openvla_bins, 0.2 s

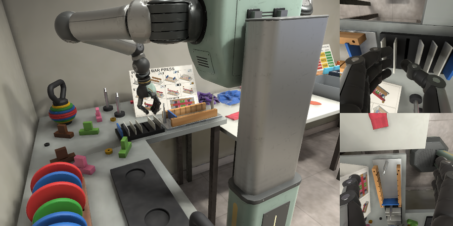R 332 -231 1233, 4 92 40, 45 34 -83, 126, tips 0 -75 145, 23 74 147, 0 74 147, -23 74 147. L -98 -13 1107, 12 85 52, -91 30 -28, 14, tips 0 17 145, 23 -15 146, 0 -15 147, -23 -15 146. Base. Camera 548, -4 -92 -39

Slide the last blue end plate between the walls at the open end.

128 128 128 128 128 128 255 128 128 128 128 128 128 128 128 128 128 128 128 90 133 119 126 127 127 28 128 128 128 128 128 128 128 128 128 128 128 128 128 128 128
